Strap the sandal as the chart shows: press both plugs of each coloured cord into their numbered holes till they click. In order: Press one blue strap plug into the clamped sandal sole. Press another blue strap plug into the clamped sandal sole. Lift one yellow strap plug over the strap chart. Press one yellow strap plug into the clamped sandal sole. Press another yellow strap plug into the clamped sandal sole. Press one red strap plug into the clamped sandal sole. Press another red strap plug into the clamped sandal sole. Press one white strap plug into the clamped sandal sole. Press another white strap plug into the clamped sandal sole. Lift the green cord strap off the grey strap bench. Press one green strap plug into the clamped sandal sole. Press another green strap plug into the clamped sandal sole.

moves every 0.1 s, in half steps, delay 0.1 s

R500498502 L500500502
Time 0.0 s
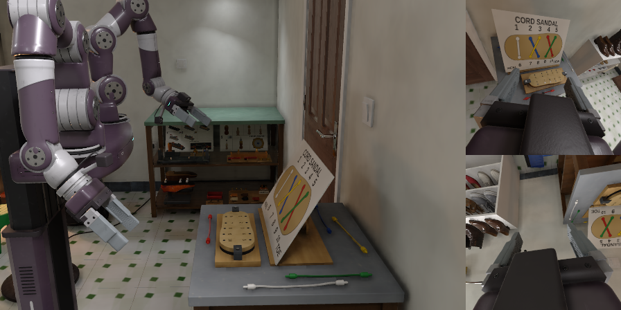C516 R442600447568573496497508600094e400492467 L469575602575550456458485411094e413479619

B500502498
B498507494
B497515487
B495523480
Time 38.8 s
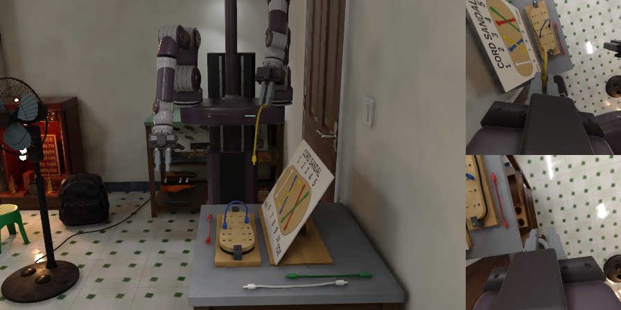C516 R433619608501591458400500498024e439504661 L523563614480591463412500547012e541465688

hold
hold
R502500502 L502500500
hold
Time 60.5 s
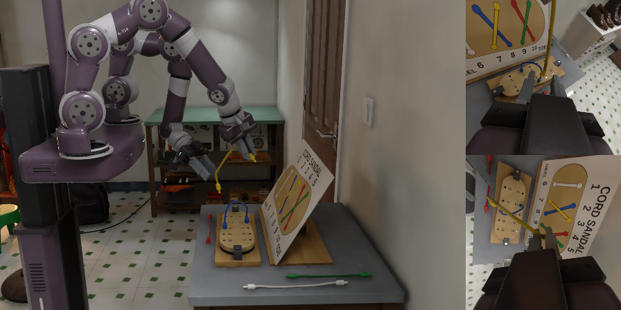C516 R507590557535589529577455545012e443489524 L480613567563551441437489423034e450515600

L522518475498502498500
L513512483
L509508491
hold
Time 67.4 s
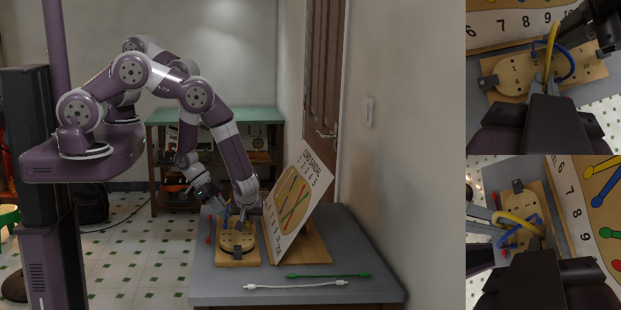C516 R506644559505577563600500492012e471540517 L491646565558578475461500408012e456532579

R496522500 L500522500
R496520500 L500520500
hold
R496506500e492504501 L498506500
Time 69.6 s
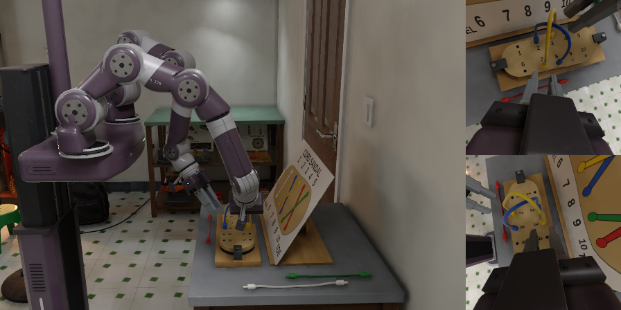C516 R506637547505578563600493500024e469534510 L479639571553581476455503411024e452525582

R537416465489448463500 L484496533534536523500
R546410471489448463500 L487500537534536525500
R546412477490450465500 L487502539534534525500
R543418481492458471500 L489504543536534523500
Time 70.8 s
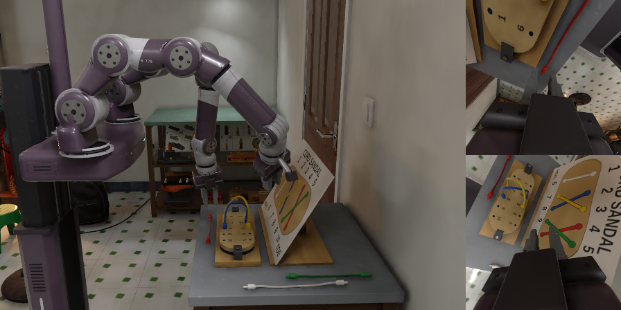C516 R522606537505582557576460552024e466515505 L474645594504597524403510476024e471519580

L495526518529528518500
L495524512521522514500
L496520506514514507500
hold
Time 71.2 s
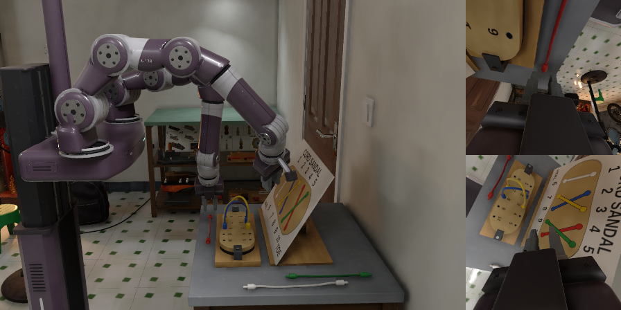C516 R522606537505582557575460552024e466515505 L474651597498591541400500495024e473528574

L498502502502502500500
hold
hold
hold
R498498500
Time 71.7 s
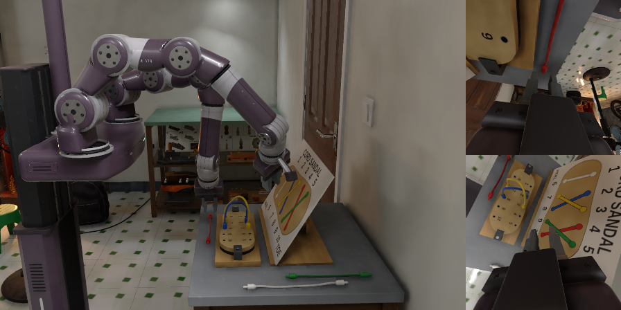C516 R522606537505582557575460552024e466515505 L473652597498591542400500497024e473530572

L498504502500500500504
L498510502
L496518504
L496524504
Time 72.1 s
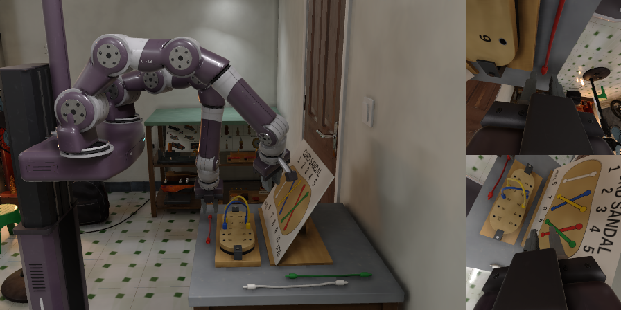C516 R522606536505582557576460552024e466515505 L473654598498591542400500497028e474532572

L498528504
L498526502
L498520502
L498514500
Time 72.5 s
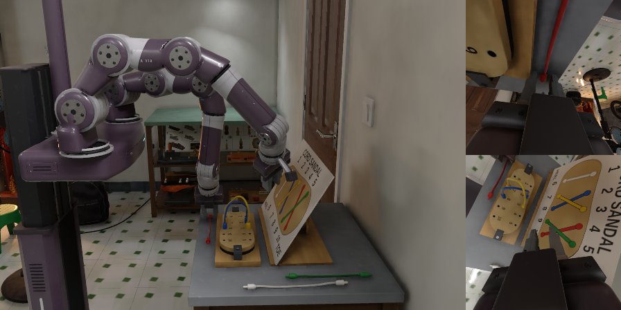C516 R522606537505582557576460552024e466515505 L473659598498591542400499497028e474536572

hold
L498504500
hold
hold
hold
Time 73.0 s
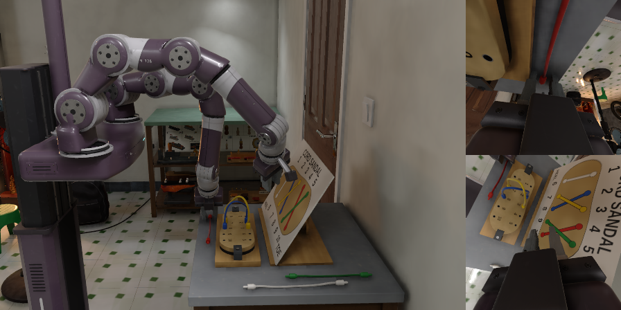C516 R522606537505582557575460552024e466515505 L473660598498590543400500496028e475538572

L498504498
hold
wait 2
L498504498498500500472
hold
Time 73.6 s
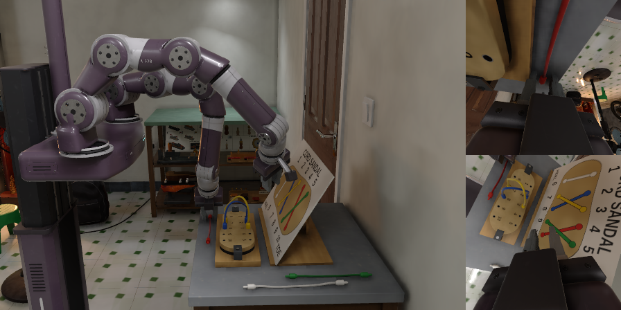C516 R522606537505582557575460552024e466515505 L473660598498590543400500496028e474538572

hold
hold
hold
hold
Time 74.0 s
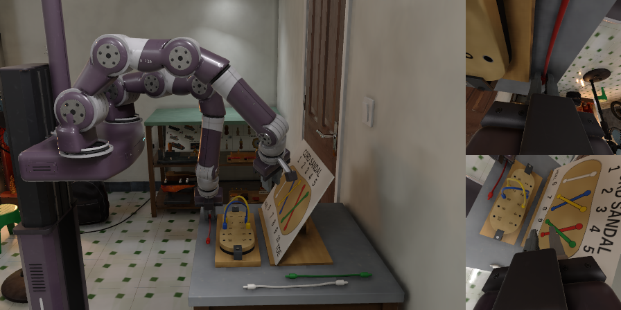C516 R522606537505582557575460552024e466515505 L473660598498591542400500496012e474538572

R498498502500500500510 L500498500
L500490500
L498474502
L498458502
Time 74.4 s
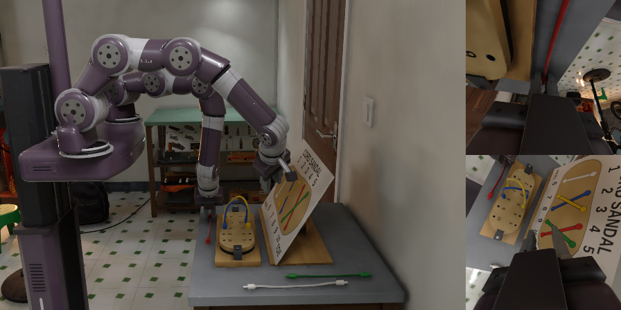C516 R522606537505582557576460552034e466515505 L473659598498591542400500497012e474537572

L496442502500500498500
L494428500500498494500
L492414499501494488500
L488404497499488480500
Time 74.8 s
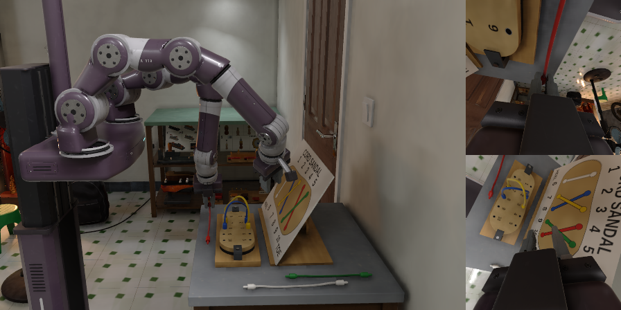C516 R522606537505582557576460552034e466515505 L473646597501591542400503496012e472526572

L482398493494484472500
L477396486491480463500
L473402480485478461500
R498498500 L474410472481478461500
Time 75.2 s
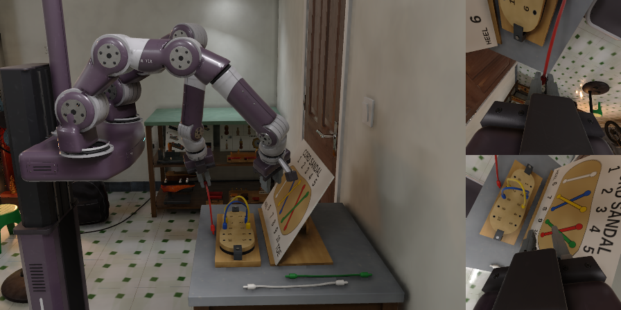C516 R522606537505582557576460552034e466515505 L470624595517591538405525483012e462505572

L476424464475478462500
L479436458471478464500
L483448451466480468500
L488458445464482471500
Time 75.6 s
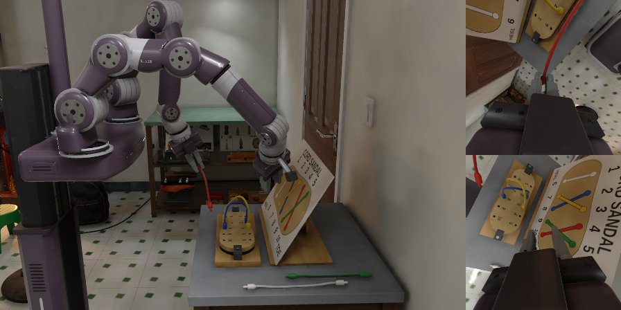C516 R522606536505582557576460552034e466515505 L466609587537589526418545463012e446490571

L494468437460482475500
L503474432455482479500
L511480429453484485500
L517484427451486488500
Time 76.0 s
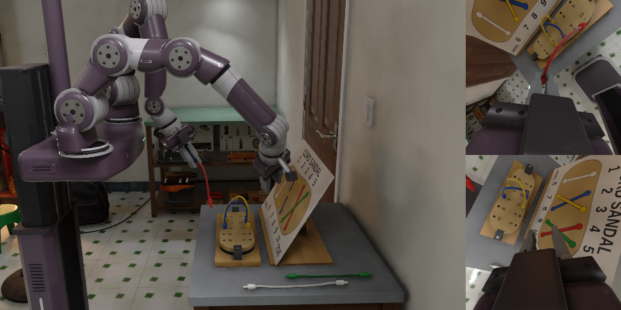C516 R522606536505582557576460552034e466515505 L466603574551586507433544441012e434484571

L526488424450486492500
L530492424450486496500
L533494426450488502500
L535496428449490506500
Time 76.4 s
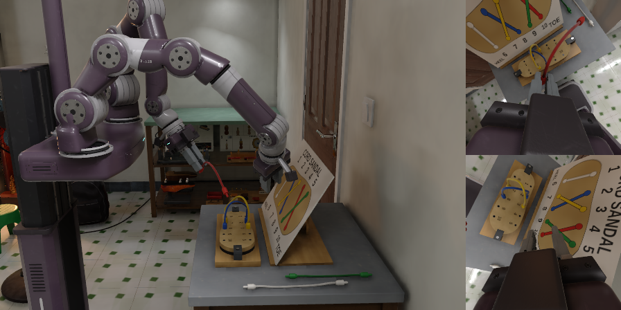C516 R522606537505582557576460552034e466515505 L472601559556582484442524422012e433485573

L537498434451492511500
L536500444453492515500
L529500456459494517500
L520498467467496518500
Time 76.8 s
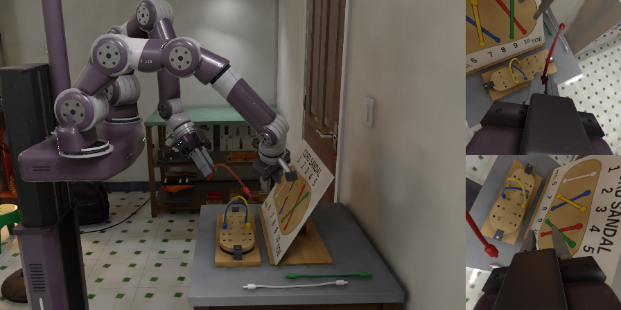C516 R522606536505582557576460552034e466515505 L480601546551577461447493416012e438489575

L514498479473498514500
L509498487479498513500
L507500490485498509500
L504498494492500505500
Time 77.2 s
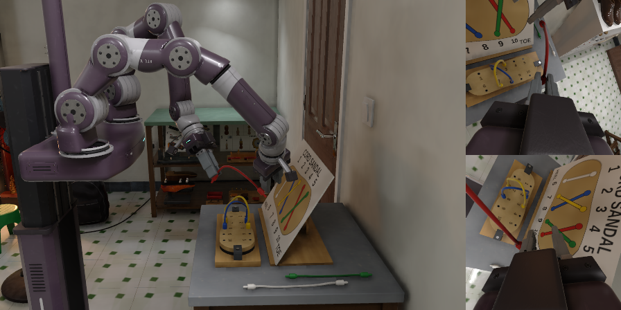C516 R522606537505582557576460552034e466515505 L483601541544574449450473418012e444491578

hold
hold
hold
L498500500
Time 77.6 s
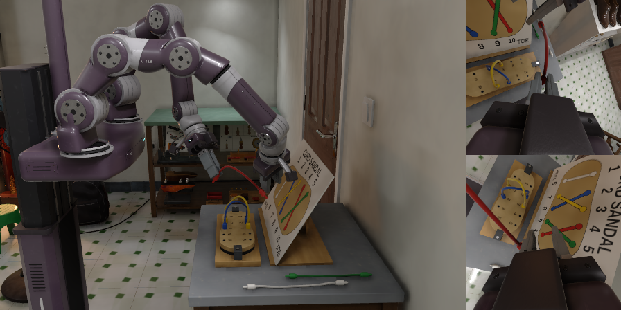C516 R522606537505582557576460552034e466515505 L483601541543573447451470418012e445491579

hold
hold
hold
hold
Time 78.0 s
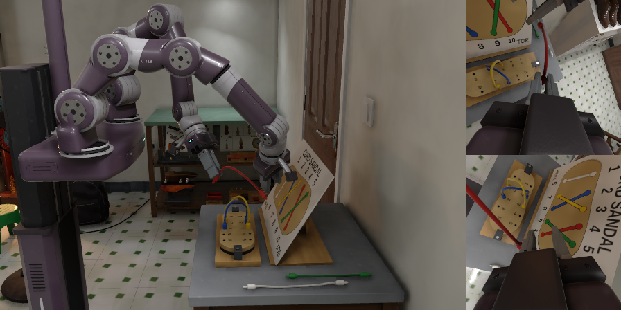C516 R522606536505582557576460552034e466515505 L483602541543573447451470418012e445492578

hold
hold
hold
hold
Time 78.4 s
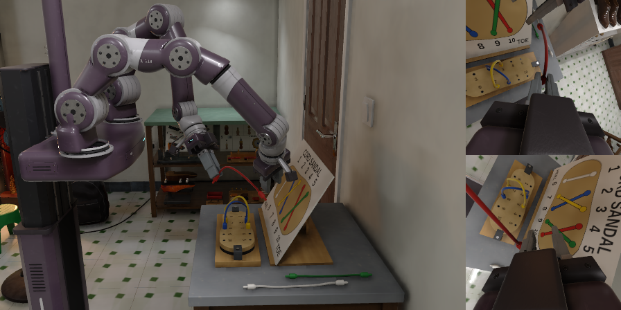C516 R522606537505582557576460552034e466515505 L483602541543573447451470418012e445492578

hold
hold
hold
hold
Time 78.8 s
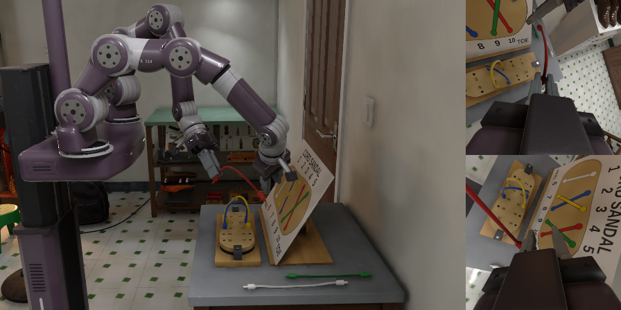C516 R522606537505582557576460552034e466515505 L483602541543573447451470418012e445492578

hold
hold
hold
hold
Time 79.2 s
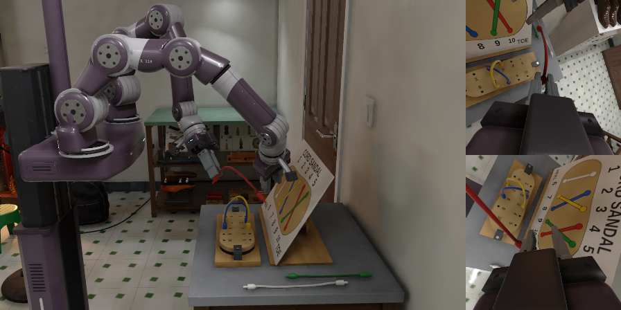C516 R522606537505582557576460552034e466515505 L483602541543573447451470418012e445492578

hold
hold
hold
hold
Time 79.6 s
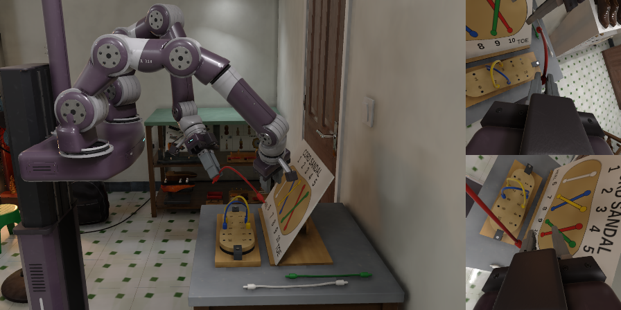C516 R522606537505582557576460552034e466515505 L483602541543573447451470418012e445492578

hold
hold
hold
hold
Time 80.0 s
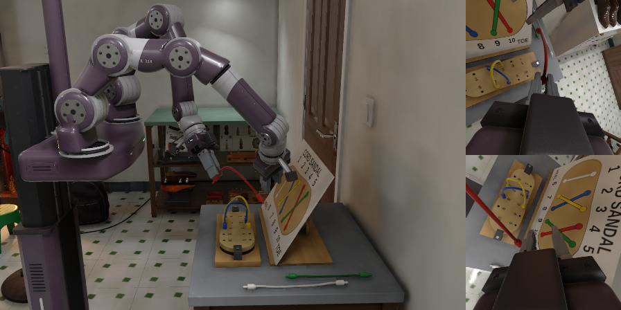C516 R522606537505582557576460552034e466515505 L483602541543573447451470418012e445492578

hold
hold
hold
hold
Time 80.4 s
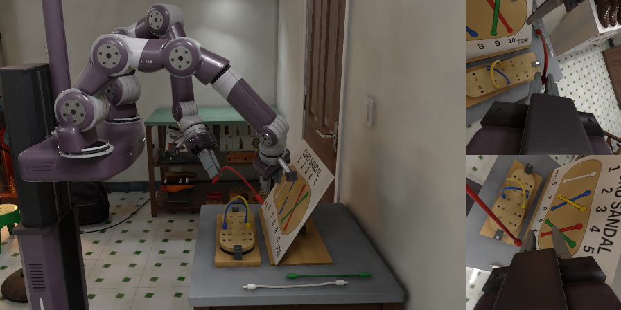C516 R522606537505582557576460552034e466515505 L483602541543573447451470418012e445492578

hold
hold
hold
hold
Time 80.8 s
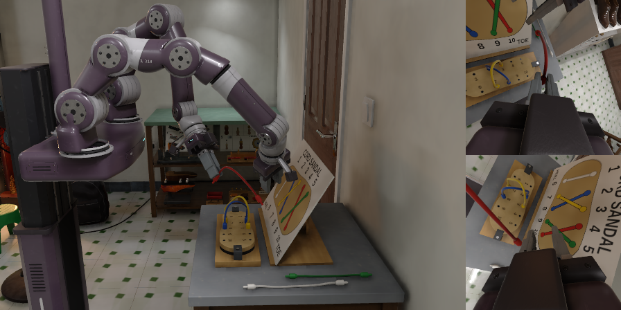C516 R522606537505582557576460552034e466515505 L483602541543573447451470418012e445492578

hold
hold
hold
hold
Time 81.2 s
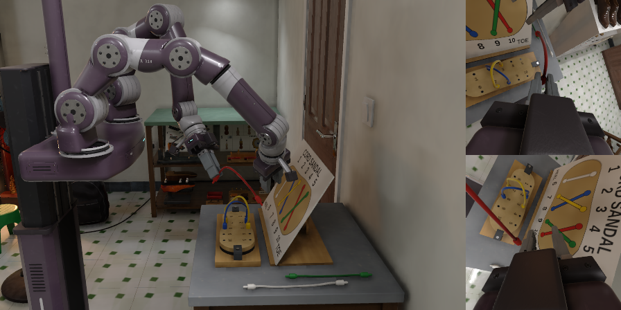C516 R522606537505582557576460552034e466515505 L483602541543573447451470418012e445492578

hold
hold
hold
hold
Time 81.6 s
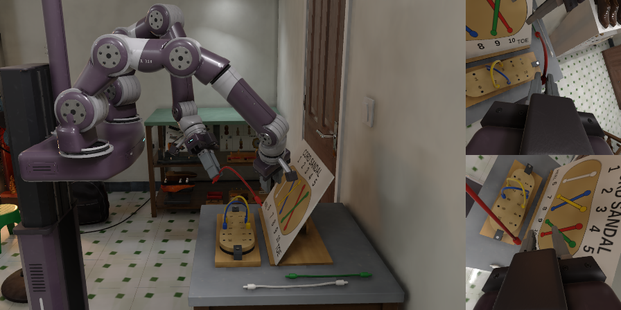C516 R522606537505582557576460552034e466515505 L483602541543573447451470418012e445492578

hold
hold
hold
hold
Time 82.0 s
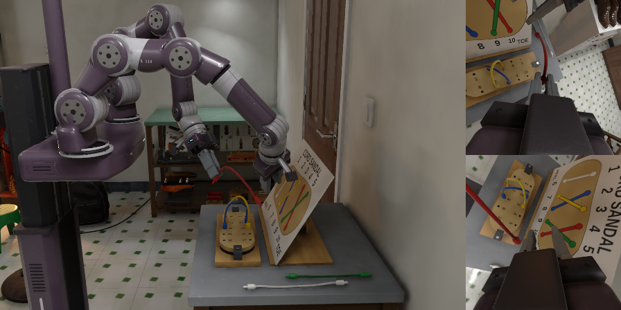C516 R522606537505582557576460552034e466515505 L483602541543573447451470418012e445492578

hold
R496492498498502500500
R493488491494502498500
R483482483486506495500
R472482478480510493500
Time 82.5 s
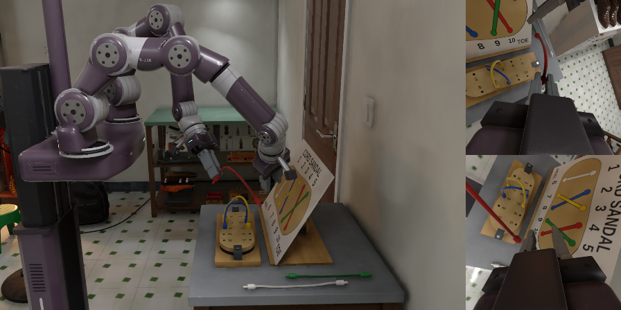C516 R521605536506583555576460552034e465513505 L483602541543573447451470418012e445492578

R462482475473514492500
R454490473471516492500
R452502474473514492500
R455520481476510492500
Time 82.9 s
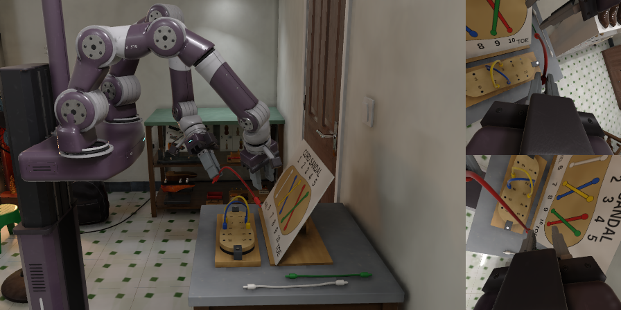C516 R515602530516590540578464551034e456502507 L483602541543573447451470418012e445492578

R474538494486506497500
R491550507
R501546512
R503532510
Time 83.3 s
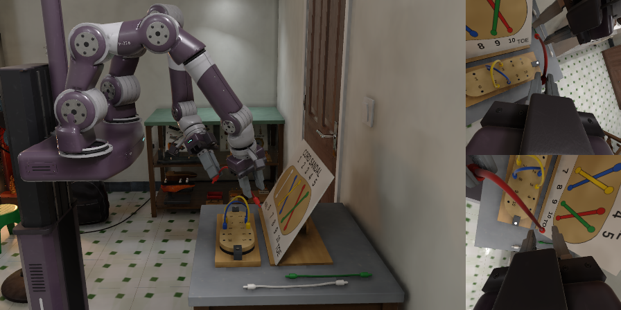C516 R509610529520593530580467550034e455504510 L483602541543573447451470418012e445492578

R502518506
R500510506
hold
hold
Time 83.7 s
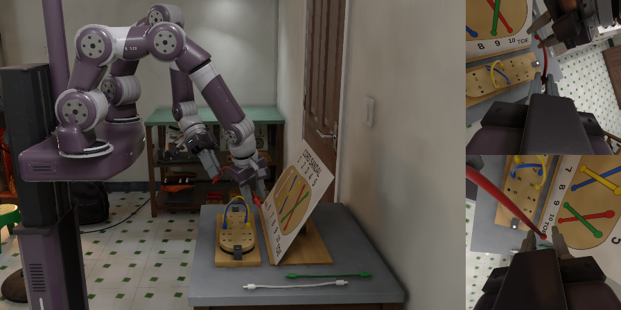C516 R510614530520593529580467550034e456506511 L483602541543573447451470418012e445492578

hold
hold
hold
R496502502500500502500
R494506504502500502500
